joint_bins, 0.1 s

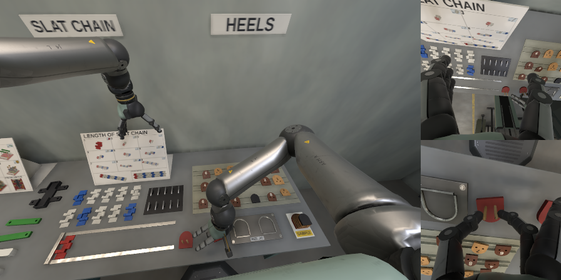R joints 78 18 -116 126 -72 -26 95, 285 -70 850, 0 0 -100, -21 98 0, 23, tips 0 -22 145, 23 101 131, 0 19 147, -23 101 131. L joints 121 21 -128 71 -75 36 -135, 640 222 1147, 0 0 -100, 0 -100 0, 126, tips 0 76 145, 23 -74 147, 0 -74 147, -23 -74 147. Torso joints 812. Base. Camera 137 -11 1543, 71 -10 -69, -14 -99 0

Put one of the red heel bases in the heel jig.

128 128 128 128 128 128 128 12 128 129 127 128 125 130 128 125 126 128 125 130 128 128 128 128 128 128 128 255 128 128 128 128 128 128 128 128 128 128 128 128 128 128 128 128
